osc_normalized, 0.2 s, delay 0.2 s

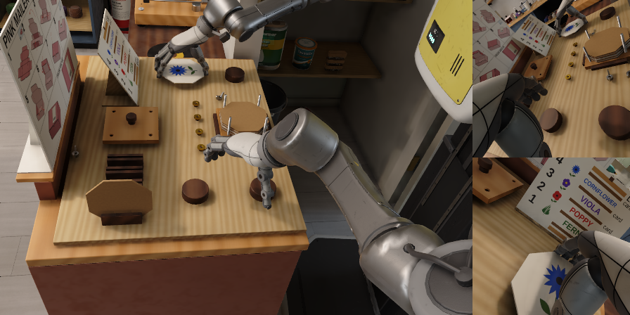R 636 -381 33, 0 1 -100, 99 12 0, 104, tips 8 -17 129, 25 120 131, 7 118 131, -11 119 128. L 484 116 124, 3 -3 -100, -67 74 -4, 104, tips 7 26 126, 25 -127 125, 7 -128 126, -11 -129 122. Base. Camera 581 695 735, -10 -72 -69, -99 2 11

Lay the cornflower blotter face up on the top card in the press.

[-0.095, 0.117, 0.177, 0.000, 0.000, 0.000, -1.00, 0.000, 0.000, 0.000, 0.000, 0.000, 0.000, 0.000, 0.000, 0.000, 0.000, 0.000, 0.000, 0.000, 0.000, 0.000, 0.000, 0.000, 0.000, -1.00, 0.000, 0.000, 0.000, 0.000, 0.000, 0.000, 0.000, 0.000, 0.000, 0.000, 0.000, 0.000, 0.000, 0.000, 0.000]
